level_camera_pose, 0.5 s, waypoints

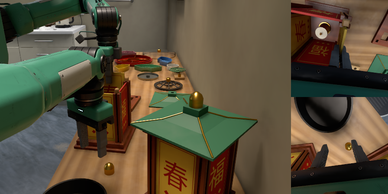R -130 342 552, 0 100 1, -78 -1 63, 56. L -127 273 880, 1 100 0, 17 0 99, 4. Base. Camera 472, 0 36 93, 100 0 0
R468586388500600501422499563056 L468568470501600500517500599004 B500500500

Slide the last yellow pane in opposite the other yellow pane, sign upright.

L468577470501600500517500599006
